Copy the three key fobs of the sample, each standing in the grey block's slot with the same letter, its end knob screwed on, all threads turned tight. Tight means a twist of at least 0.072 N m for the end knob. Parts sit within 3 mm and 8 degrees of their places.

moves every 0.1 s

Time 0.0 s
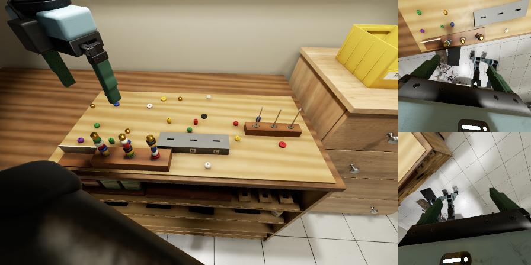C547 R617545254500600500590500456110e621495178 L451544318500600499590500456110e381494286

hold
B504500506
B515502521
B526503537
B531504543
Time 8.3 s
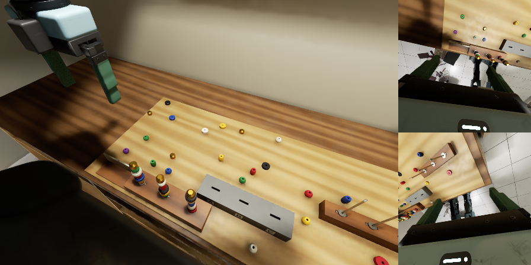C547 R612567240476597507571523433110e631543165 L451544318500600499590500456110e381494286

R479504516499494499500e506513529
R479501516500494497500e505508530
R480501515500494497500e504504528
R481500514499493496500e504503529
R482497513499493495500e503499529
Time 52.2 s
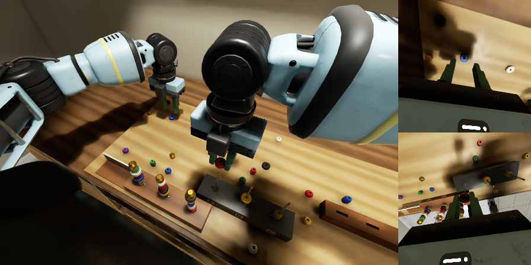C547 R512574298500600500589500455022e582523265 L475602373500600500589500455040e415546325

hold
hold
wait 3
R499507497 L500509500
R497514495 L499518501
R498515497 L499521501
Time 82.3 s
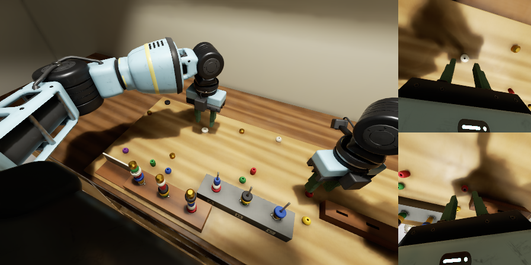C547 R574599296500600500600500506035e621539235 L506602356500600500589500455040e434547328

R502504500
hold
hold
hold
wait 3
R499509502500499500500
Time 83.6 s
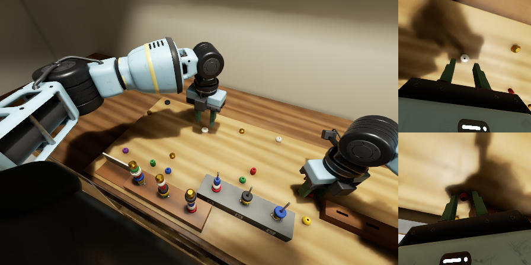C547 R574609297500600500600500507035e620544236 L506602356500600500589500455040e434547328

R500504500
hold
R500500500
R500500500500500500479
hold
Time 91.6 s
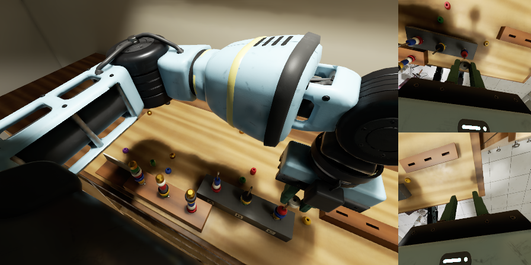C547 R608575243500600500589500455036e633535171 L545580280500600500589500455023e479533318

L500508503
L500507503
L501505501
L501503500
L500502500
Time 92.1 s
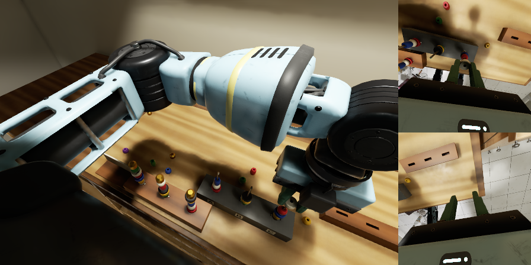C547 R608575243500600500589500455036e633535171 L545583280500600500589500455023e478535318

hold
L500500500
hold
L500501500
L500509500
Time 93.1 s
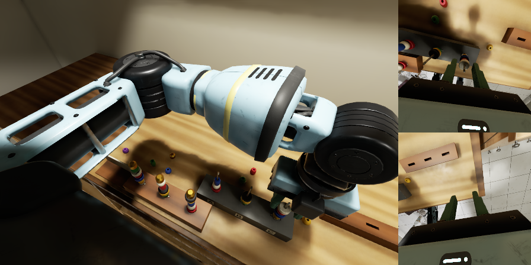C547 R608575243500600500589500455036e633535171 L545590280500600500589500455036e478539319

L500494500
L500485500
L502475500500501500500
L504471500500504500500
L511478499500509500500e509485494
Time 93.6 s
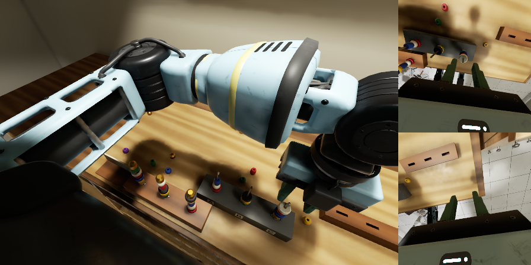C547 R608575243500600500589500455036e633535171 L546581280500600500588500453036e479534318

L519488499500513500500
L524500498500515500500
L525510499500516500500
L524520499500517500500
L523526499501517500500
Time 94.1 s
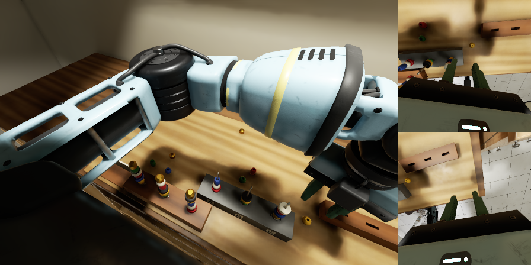C547 R608575243500600500589500455036e633535172 L559584280500600500569500428036e488534312

L521533499501514499500
L517537500500511499500
L510533500500507500500e506515494
L505524500500503500500e502510497
L502515500e501506499
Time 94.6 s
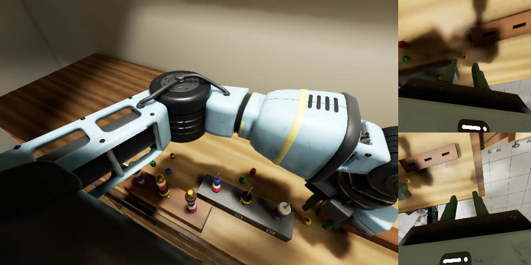C547 R608575243500600500589500455036e633535172 L565600280500600500558500419036e494543308

R500501500 L500510500
L500505500
hold
hold
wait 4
L500509501
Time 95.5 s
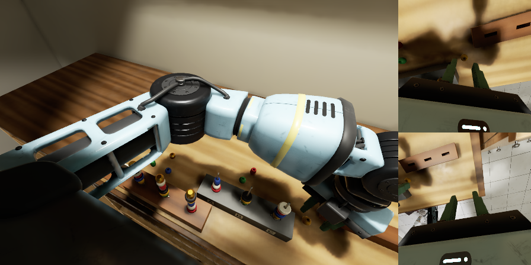C547 R608575243500600500589500455036e633535172 L565602279500600500558500419036e493544308

L500518502
L500521502
L501519501
L501514500
L500508500
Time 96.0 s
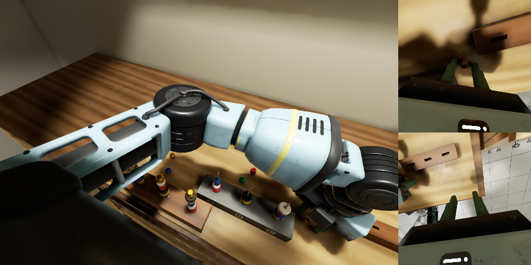C547 R608575243500600500589500455036e633535171 L566611280500600500558500419036e493549307

L500503500
hold
L500500500500500500479
hold
hold
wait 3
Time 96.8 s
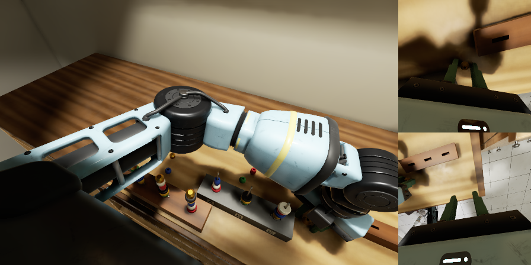C547 R608575243500600500589500455036e633535172 L566612280500600500558500419023e493550307

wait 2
L500500500500500500494
L500500500500500500494
L500499500
L500492500
L499482500
L497468500
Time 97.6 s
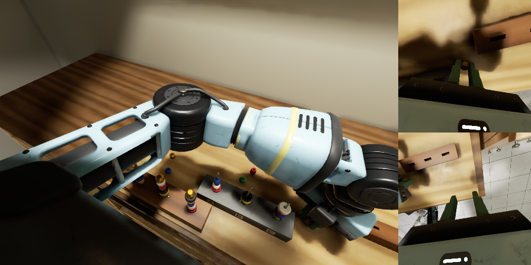C547 R608575243500600500589500455036e633535171 L565608280500600500558500419018e493548308

L494458501500499500500e496475506
L486453504500496500500
L477453507500494500500
L468457511500492500500
L461463513500490501500
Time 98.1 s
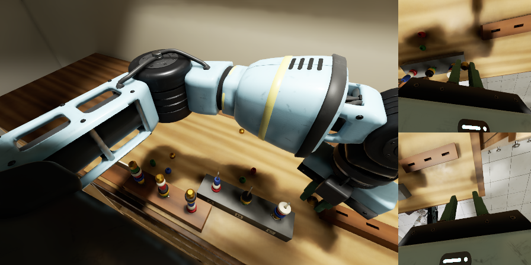C547 R608575243500600500589500455036e633535171 L556584283501600500565500424018e485536314

L455471515500488501500e460484522
L451477516500488501500e457488521
L449484517499487501500e452493520
L448490518499486501500e451497517
L449496518500486500500e449499514
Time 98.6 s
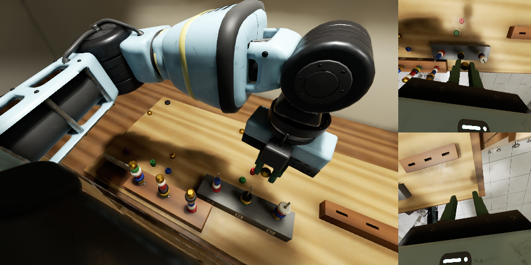C547 R608575243500600500589500455036e633535171 L530573292501600500581500441018e461530325

L452502516500488500500
L463507512500490501500
L474510508499493501500
L486510505499496501500
L494508503
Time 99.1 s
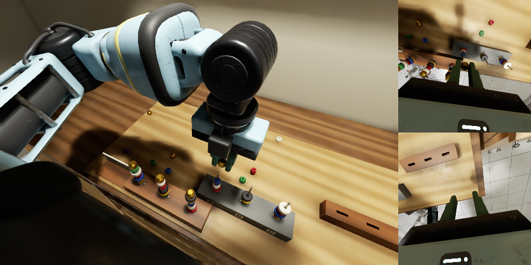C547 R608575243500600500589500455036e633535171 L513575298500600500589500454018e443533328

L498505501
hold
L500501500
hold
hold
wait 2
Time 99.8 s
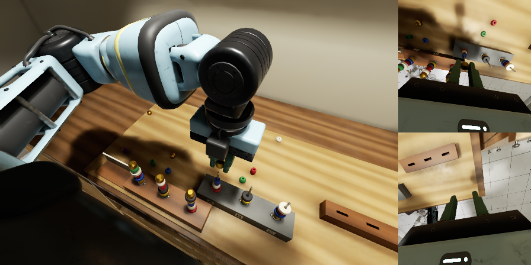C547 R608575243500600500589500455036e633535171 L512577298500600500589500455018e442533328

L499505497
L498509495
L499510497
L500509500
L501508502
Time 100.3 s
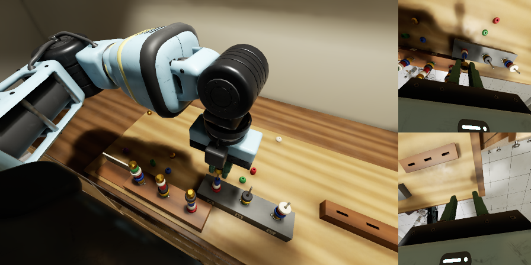C547 R608575243500600500589500455036e633535171 L512581297500600500589500455018e442536329

L501507503
L500505502
L500504500
hold
hold
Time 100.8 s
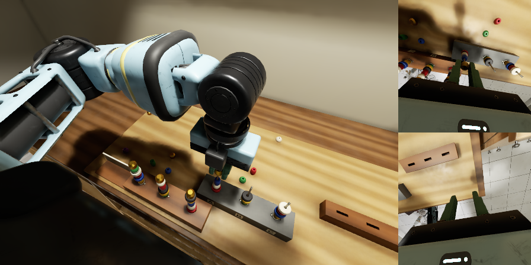C547 R608575243500600500589500455036e633535171 L512583297500600500589500455018e442537329

hold
R494500506500500500496 L500509500
R488501513 L500518500
R480504522499500500500e505494530 L499517501
R473507529e505493541 L500511501500500500522
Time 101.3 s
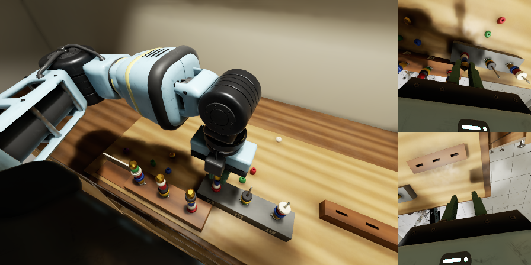C547 R602577250500600499589500455032e634535179 L512590298500600500589500455020e441541329

R467509534e502494550 L500506500
R464511537499500500500e499497555 L500502499
R463511538499500501500e494498558 L500491500
R463512538e490499556 L500483501
R463513538500500501500 L498476503
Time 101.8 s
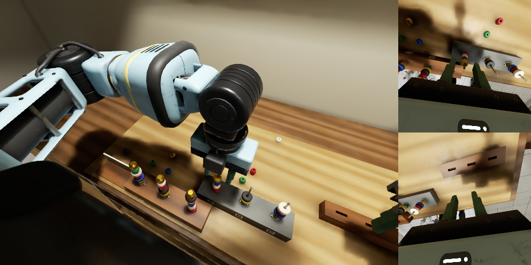C547 R582583270499600497589500455032e632533209 L512586298500600500589500455040e442540329

R463513538499500501500 L496472508
R464512538 L490476521
R464513538 L484484535
R463514537499500501500e473504546 L479492545
R463513537e470503544 L477498549e467499497
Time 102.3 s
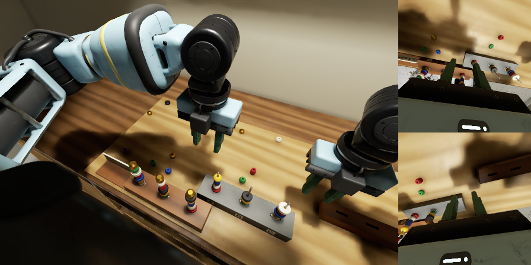C547 R562590290498600494589500455032e620535236 L504577314500600499589500455040e431535328

R464513537e468505540 L477502550
R465514537500500500500e465507538 L478505551
R466515535e465508534 L477508550
R469514532500500501500e466509529 L477510550
R476511525e473507521 L478510549
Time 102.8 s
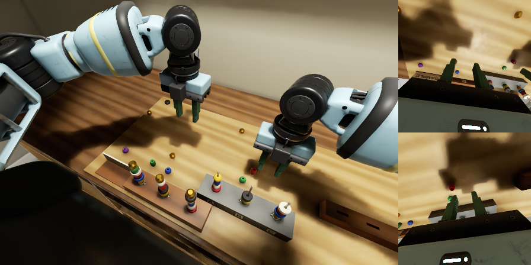C547 R544597309497600493589500455032e601539256 L492580341500600499589500455040e418537326

R484509518 L479511549
R491508511 L478513549
R495504507 L479512549
R498503503 L479514549
L479516549e504502500
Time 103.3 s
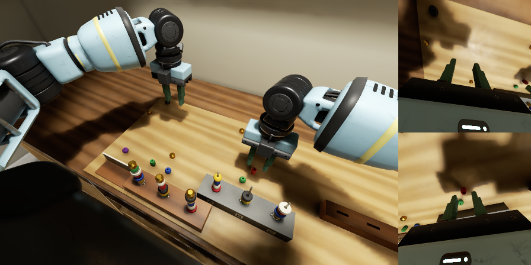C547 R540599313497600494589500455032e595540260 L480587368500600499589500455040e416540326

L479517548
L480517547
L481520545
L483520541
L488517532
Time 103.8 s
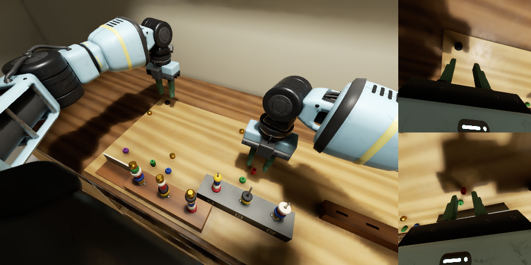C547 R540600313497600494589500455032e595541260 L469597392500600499589500455040e425543328

L492514523501500499500
R500500499 L497511513
L499508506
L500504503
L501502501
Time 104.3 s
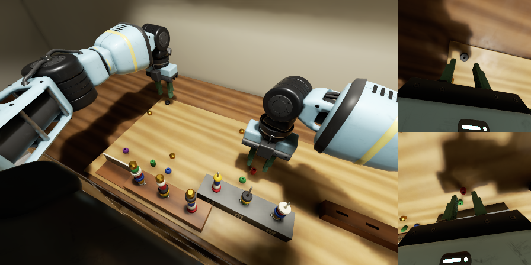C547 R540600313497600494589500455032e595541260 L467602397501600500589500455040e431545328

hold
hold
hold
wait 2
R499509501
R498518502
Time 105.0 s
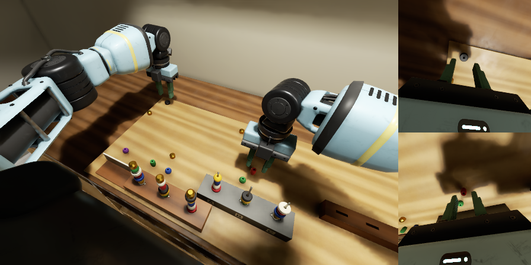C547 R540603313497600494589500455032e595541260 L467602397501600500589500455040e431545328

R499521501
R500518501
R500514500
R500508500
R500504500
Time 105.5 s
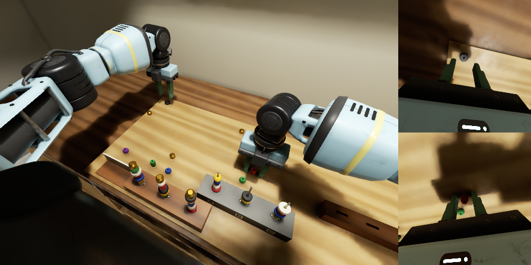C547 R540610314497600494589500455032e594546261 L467602397501600500589500455040e431545328

R500501500
hold
R500500500500500500478
R500500500
hold
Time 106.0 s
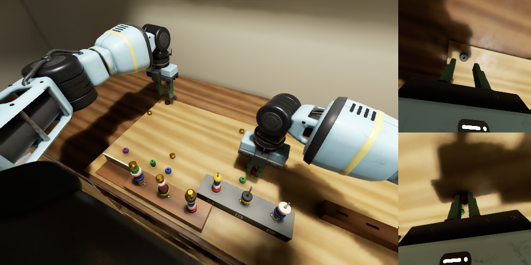C547 R540610314496600494589500455015e594547261 L467602397501600500589500455040e431545328

hold
R500499500500500500495
R500493500500500500494
R499485499500500500504
R498474496
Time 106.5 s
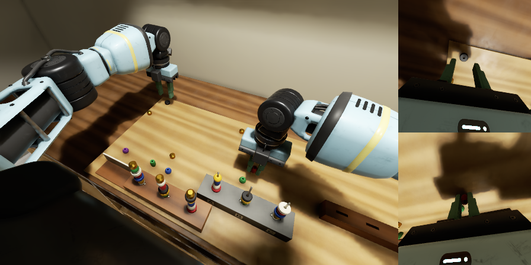C547 R539606313496600494589500455014e594545261 L467602397501600500589500455040e431545328

R497466492e504480499
R493461486e503476499
R490459480
R488459475
R487463471499500500500
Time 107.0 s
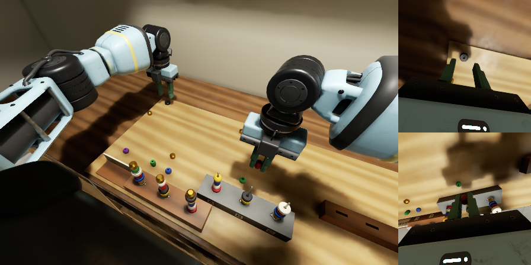C547 R536587305497600495589500455014e597534259 L467602397501600500589500455040e431545328

R486469471
R487475472
R489483477e502488497
R492490483e501491498
R495496490e500495499
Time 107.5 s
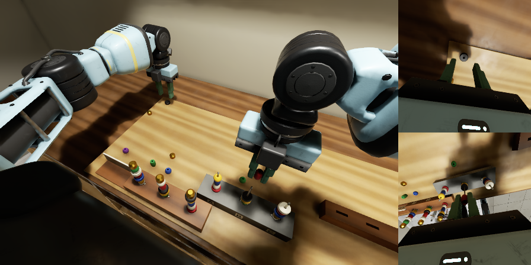C547 R529575291497600494589500455014e598527257 L467602397500600500589500455040e431545328

R497500494
hold
R500502499
R500501500
hold
hold
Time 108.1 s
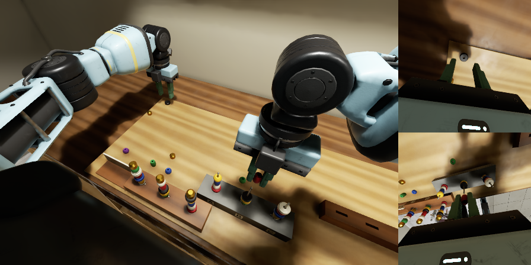C547 R529575290497600494589500455014e599527257 L467602397500600500589500455040e431545328

hold
hold
R496505497
R494510495
R496511496
R499508499
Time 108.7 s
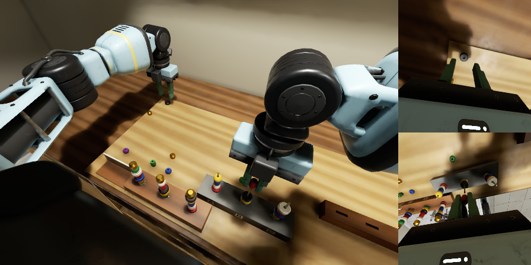C547 R527579288497600494589500455014e598529258 L467602397501600500589500455040e431545328

R501507501
R502507502
R502506501
R500504500
hold
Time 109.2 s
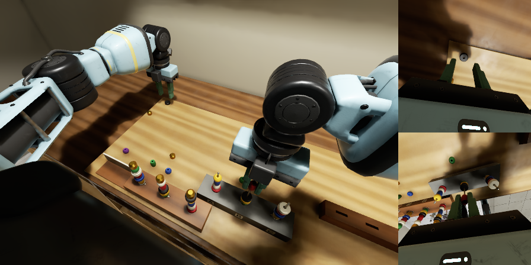C547 R528582289497600494589500455014e598531258 L467602397501600500589500455040e431545328

hold
R500500500
hold
R500502500
R500514500
R500525500
R501524500
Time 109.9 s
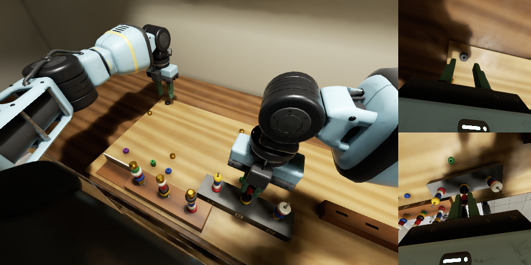C547 R528588289497600493589500455014e599534258 L467602397501600500589500455040e431545328

R500516500500500500521
R500508500
R500502500
R500493500
R500483500
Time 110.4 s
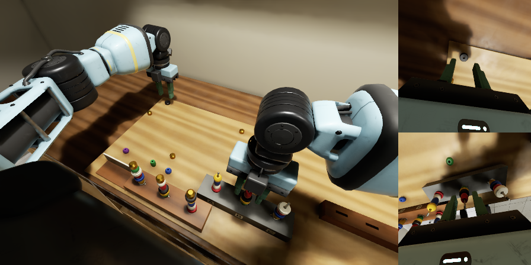C547 R528591289497600493589500455035e599536258 L467602397501600500589500455040e431545328

R501472502500501500500
R501466505500504500500e499480499
R502471511499509501500e497482500
R502481516498513501500
R504496518498516501500 L500499501
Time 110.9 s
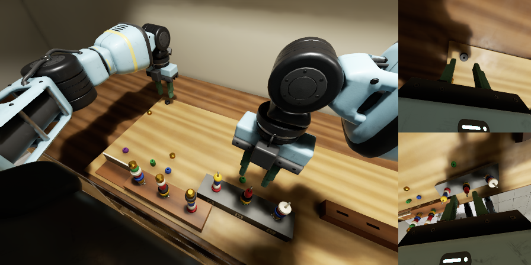C547 R528576293495600493583500444035e597527258 L467601397501600500589500455040e431544328

R504509519497517502500
R504520520496517503500
R504527520497517504500
R504533518497516504500
R504536516498514504500
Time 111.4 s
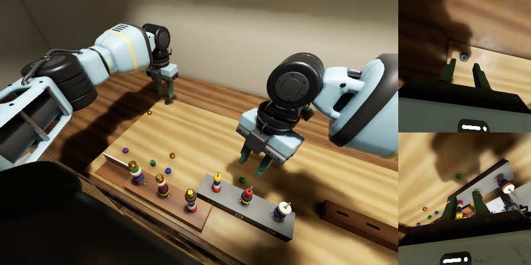C547 R530585302488599489564500423035e597535259 L467602397501600500589500455040e431544328

R503532511499509503500e499517501
R502525506499505502500e500511500
R500516503
R500510501500501500500
R500504500
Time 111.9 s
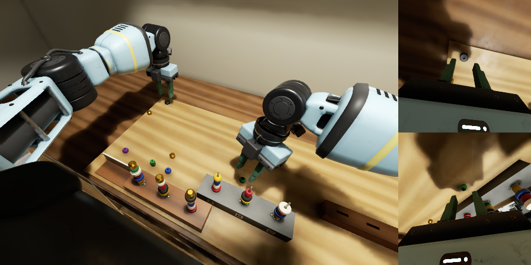C547 R531599307482598488554500416035e596542259 L467602397500600500589500455040e431544328

hold
R500501500
hold
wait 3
R499508500
R499517501
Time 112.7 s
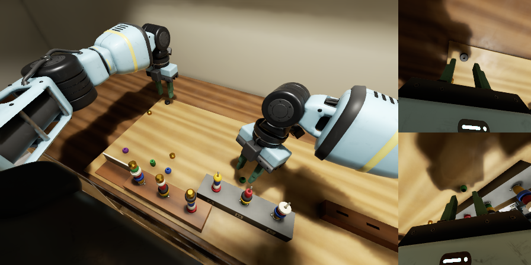C547 R531601307483598489554500416035e596543260 L467602397501600500589500455040e431544328

R499521501
R499518501
R500513500
R500509499
R500504500
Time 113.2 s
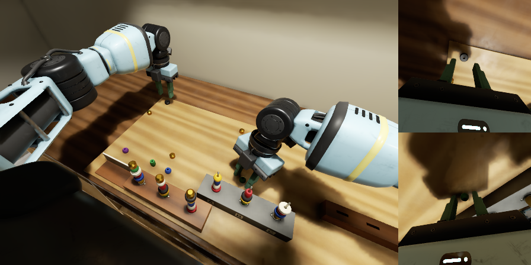C547 R531609307482598488554500416035e595548260 L467602397500600500589500455040e431544328

hold
R500500500500500500479
R500500500
hold
R500500500500500500493
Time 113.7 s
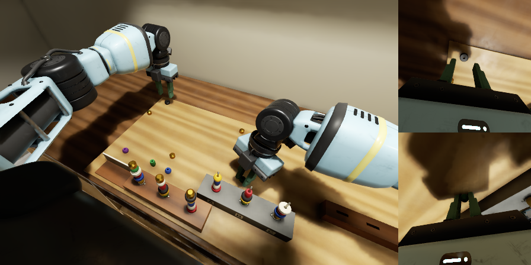C547 R531609307482598489554500416018e595548260 L467602397501600500589500455040e431544328

R500498500
R500491500
R500482500
R502470497500498500500
R504460493500496500500e507477497
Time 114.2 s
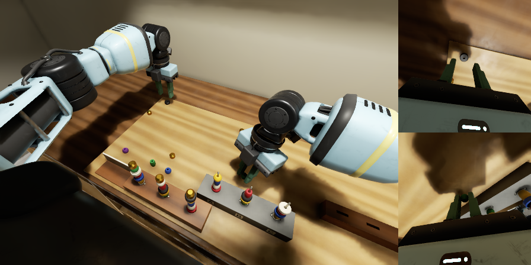C547 R531602306483598489555500416018e596544259 L467602397501600500589500455040e431544328

R508456485500491500500e511474493
R513457477500486500500e515476489
R516462473499483500500
R516469471499482501500
R516474471499482501500
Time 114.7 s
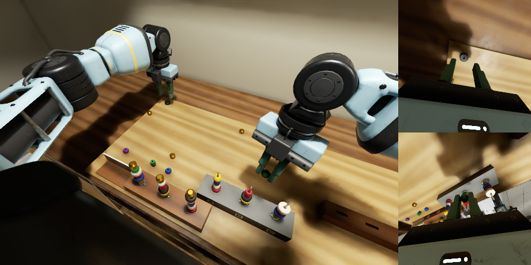C547 R538581295486598485574501432018e605533253 L467602397501600500589500455040e431545328

R517479471499482500500
R515485474499484499500
R512492479499487500500
R508497487499492500500
R504501493500496500500
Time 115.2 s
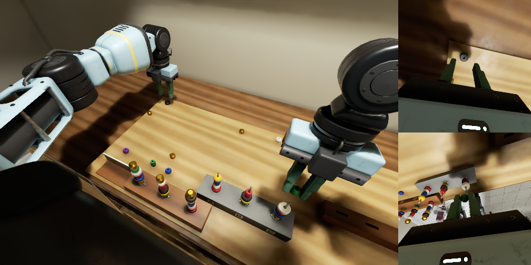C547 R545574283490598482588500453018e611531247 L467602397501600500589500455040e431545328

R501502496500498500500
R501502499
hold
R500501500
hold
hold
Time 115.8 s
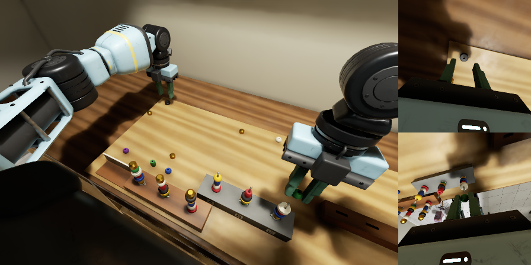C547 R545575282491598481589500455018e612532246 L467602397501600500589500455040e431545328

hold
R498505497 L500509501
R495509494 L499518502500499501500
R497510496 L500521501
R500509499 L500518501500500500500
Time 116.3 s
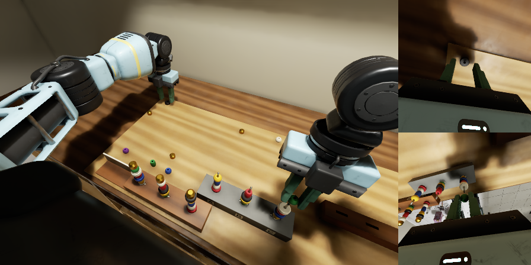C547 R544578280491598481589500455018e612533246 L467609397500600500589500455040e433547328

R501508500 L500513500
R501507501 L500509500
R501505501
R500504500e500499500
Re501497499 L500500500
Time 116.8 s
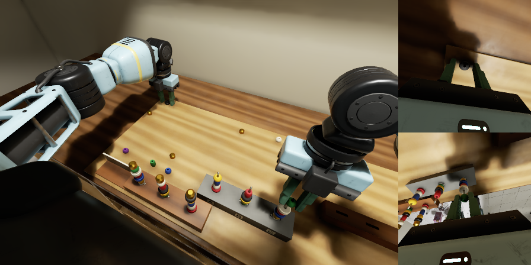C547 R544581280491598481589500455018e612534246 L467612397500600500589500455040e434549328

hold
hold
hold
R500506500 L500500500500500500478
R500511500
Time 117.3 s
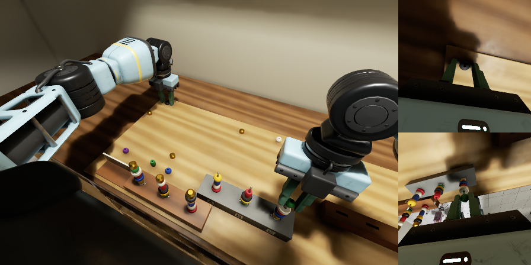C547 R545583280491598481589500455018e612535246 L467612398500600500589500455029e434549328

R500511500 L501500500
R500507500500500500518
R500504500
R500501500 L500499499500500500495
R500493500 L501494497
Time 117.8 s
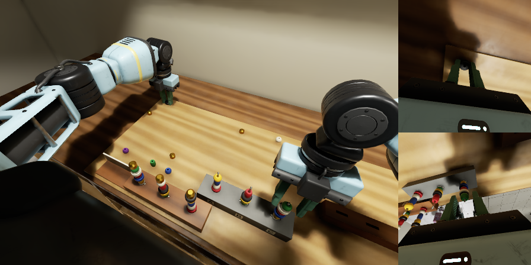C547 R544585280491598481589500455036e612537246 L467612397500600500589500455022e434549328

R501485501 L502487494
R503479507 L507482484e479490499
R505478514501500499500 L513481472e473491498
R510485527503500498500 L517481460e470492496
R515495538504500498500 L520480454
